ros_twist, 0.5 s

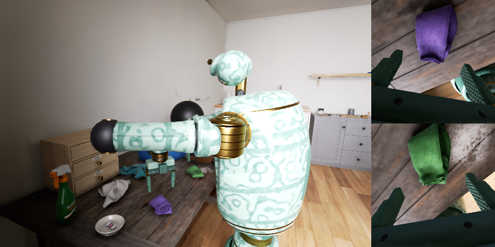R 377 -281 112, -2 -1 -100, -55 -83 2, 95. L 381 99 111, -1 -1 -100, -66 -75 1, 90. Base. Camera -47 774 539, 41 -89 -19, -91 -42 0

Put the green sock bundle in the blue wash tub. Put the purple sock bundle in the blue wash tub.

right_twist: {linear: {x: 0.012, y: -0.009, z: -0.054}, angular: {x: 0.00, y: 0.00, z: -0.06}}
right_gripper: {position: 0.090}
left_twist: {linear: {x: 0.006, y: -0.008, z: -0.053}, angular: {x: 0.00, y: 0.00, z: 0.10}}
left_gripper: {position: 0.090}
cmd_vel: {linear: {x: 0.000, y: 0.000}, angular: {z: 0.000}}
